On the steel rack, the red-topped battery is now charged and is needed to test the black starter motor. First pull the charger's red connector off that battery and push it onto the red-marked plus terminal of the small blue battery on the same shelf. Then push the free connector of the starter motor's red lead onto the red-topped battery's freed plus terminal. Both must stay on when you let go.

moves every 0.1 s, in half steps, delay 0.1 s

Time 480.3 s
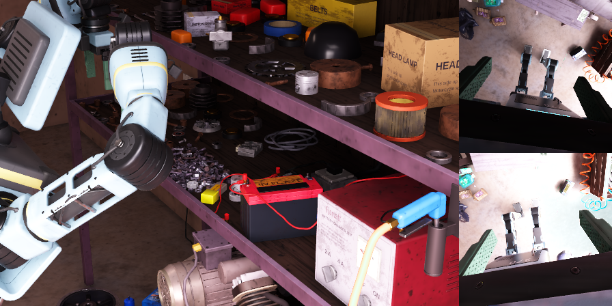C522 R450645634500600501550501413110e458628567 L420635701500600500551500414110e363617737

hold
R500506500 L500506500
R501518502e505520502 L503518501e503518503
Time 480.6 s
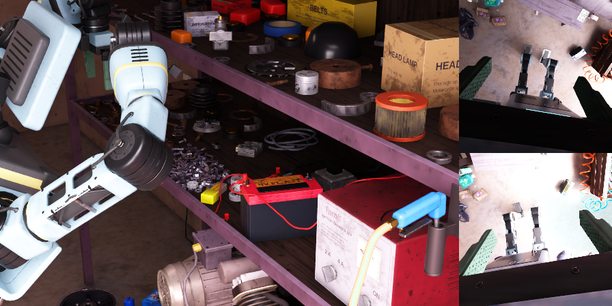C522 R450645634500600501550501413110e458628567 L420635701500600500551500414110e363617737

R503534501e506536504 L503534501e506536504
R503546501e508546503 L503546501e508546508
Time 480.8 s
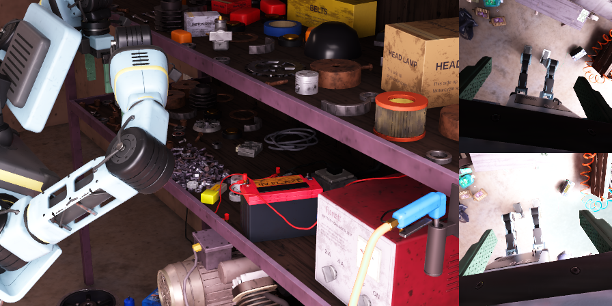C522 R451648634500600501550501413110e459629567 L421638701500600500551500414110e363618738

R502552499e511548500 L501552502e505548513
R500548500e508544499 L500548500e505544511
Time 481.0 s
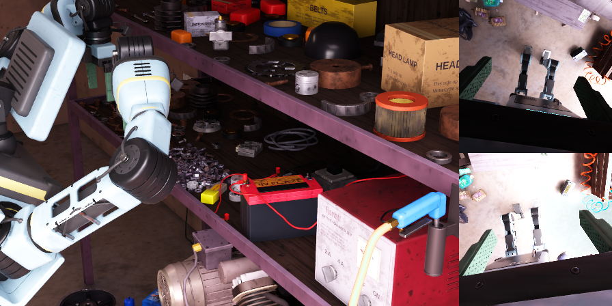C522 R451654634500600501550501413110e460635567 L421644702500600500551500414110e364623738

R500542500e507540501 L500542500498500501500e505540507
R500536500e505538502 L500536500e504538505
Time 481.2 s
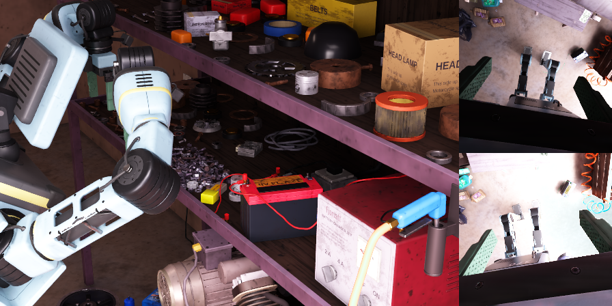C522 R451660634500600501550501413110e461642567 L421650702500600499551499414110e365631740

R500538500e507540501 L500538500e505540507
R497538499e507540501 L499540498e507540506
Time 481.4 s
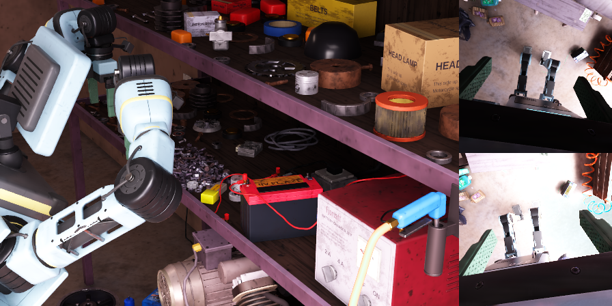C522 R451663634500600501550501413110e462644567 L421653702500600499551499414110e365633740

R497536499e505538502 L500540500e507542506
R499528498e502534504 L501532502e508540503
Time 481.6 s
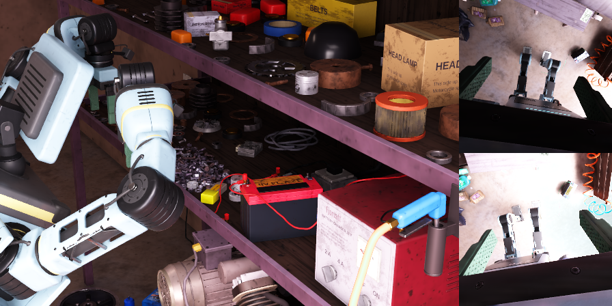C522 R451667634500600501550501413110e463648567 L421658701500600499551499414110e366637741

R499512498 L501516502e506524500
hold
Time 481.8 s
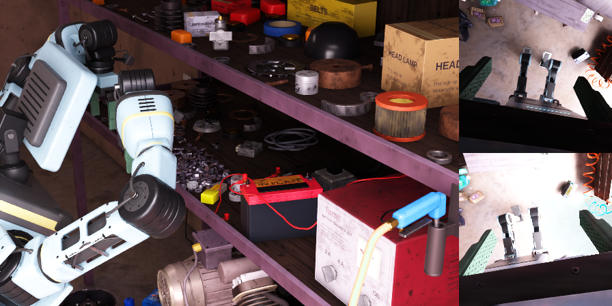C522 R451670634500600501550501413110e463652567 L421661702500600499551499414110e366642742

hold
hold
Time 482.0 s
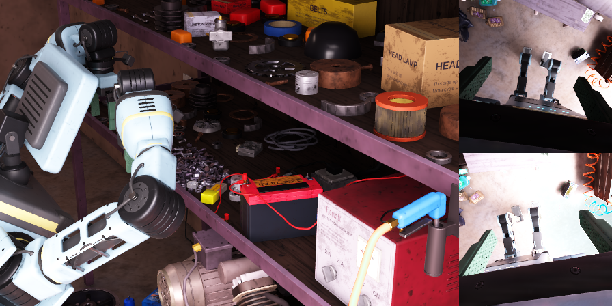C522 R450669634500600501550501413110e463653568 L421660702500600499551499414110e367643742

hold
R508504508501500497460
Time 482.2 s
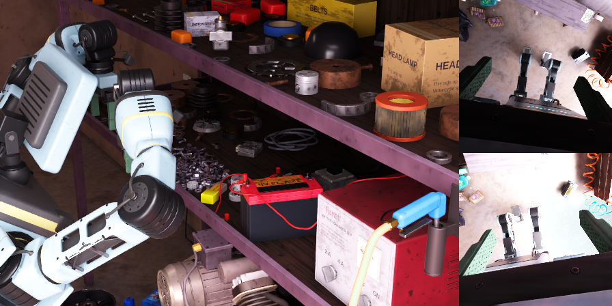C522 R450670634500600501550501413110e463653567 L421661702500600499551499414110e367643742

R516506513502502495460
R530510525504502490460
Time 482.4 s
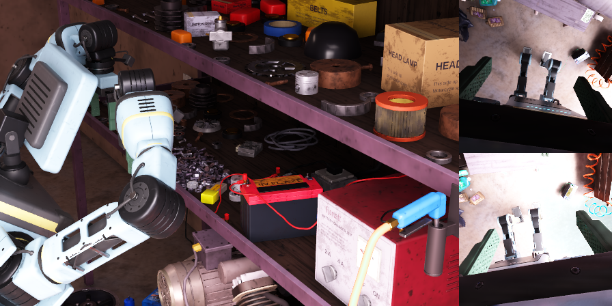C522 R452670635502600502550501413095e463653568 L421661702500600499551499414110e367643742

R544516538506504482460
R561520553510504476460e505500522
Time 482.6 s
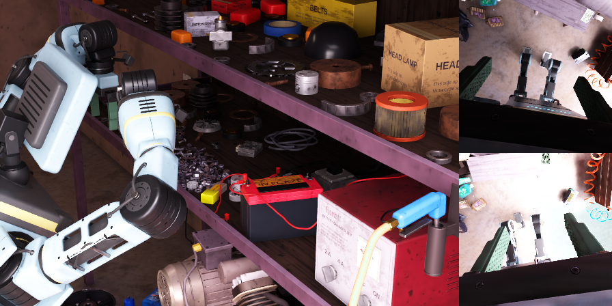C522 R457672639508600504548499412059e464654570 L421661702500600499551499414110e367643742

R571522562512506471469e505502524
R575524566513506469500e506504530
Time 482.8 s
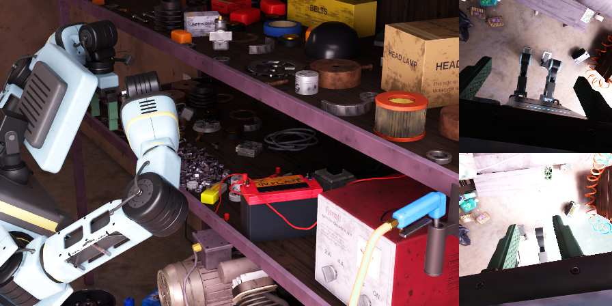C522 R462674644516599507547499412037e464654572 L421661702500600499551499414110e367643742

R575524571512506467500e507506534
R574522569512506467500e507508534
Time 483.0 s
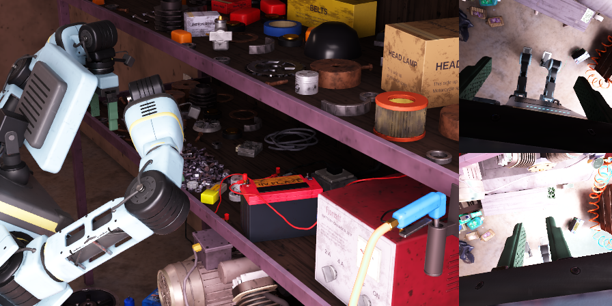C522 R471676652527596511544497410028e465654575 L421661702500600499551499414110e367643742

R572522570512506467500e506508534
R570522571514506466500e505508537
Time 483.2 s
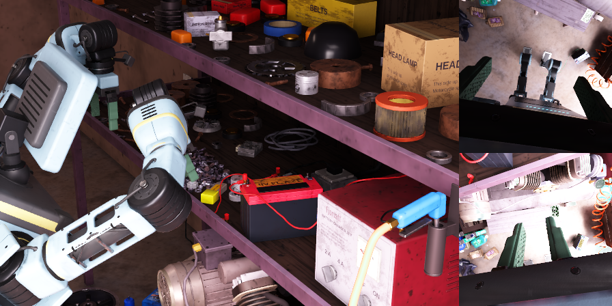C522 R479679660539591514542496409028e465655579 L421661702500600499551499414110e367643742

R566520570515508468500
R559520571513506469500e511522547
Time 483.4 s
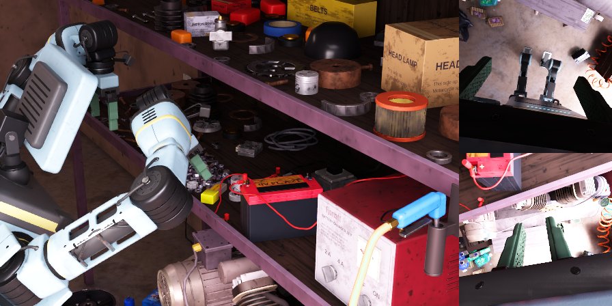C522 R486681667550585517539496408028e466656583 L421661702500600499551499414110e367643742

R556518572512506467500e513532553
R550518574514506466500
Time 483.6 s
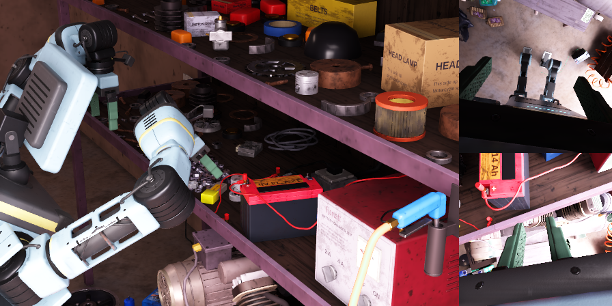C522 R493683675560578519536496407028e467658589 L421661702500600499551499414110e367643742

R541518574514506466500
R527514571513506469500
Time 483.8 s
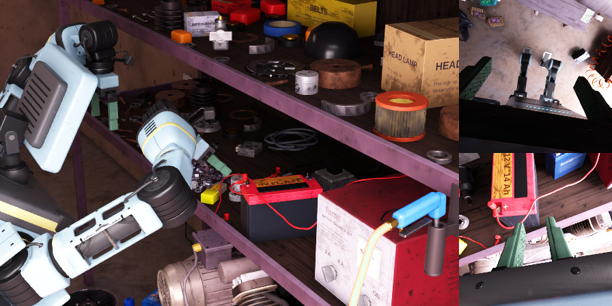C522 R498685683570568521533496406028e468661595 L421661702500600499551499414110e367643742

R514514570512506471500
R508514572512506471500
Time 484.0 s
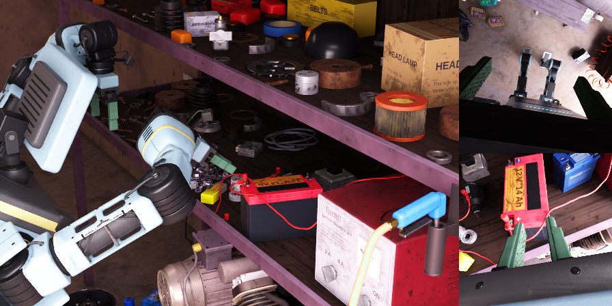C522 R500687691577559522530497405028e467662601 L421661702500600499551499414110e367643742

R508516572512506471500
R513518564511504474500
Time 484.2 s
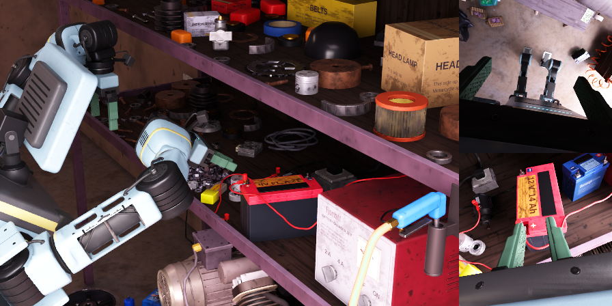C522 R501688699584550523527498404028e465664608 L421661702500600499551499414110e367643742

R519518551509502479500
R523516534505502487500
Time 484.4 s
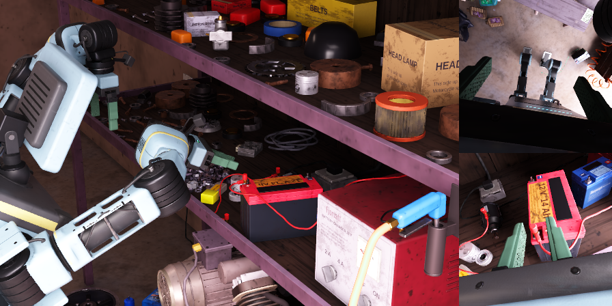C522 R503691707589540523525499403028e463667617 L421661702500600499551499414110e367643742

R522514521503502492500
R516510513
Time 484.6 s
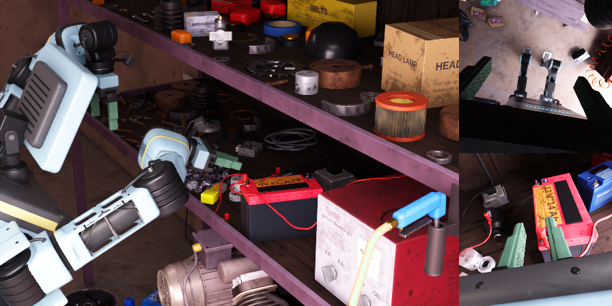C522 R505692709590537523525500403028e462668619 L421661702500600499551499414110e367643742

R511508506
hold
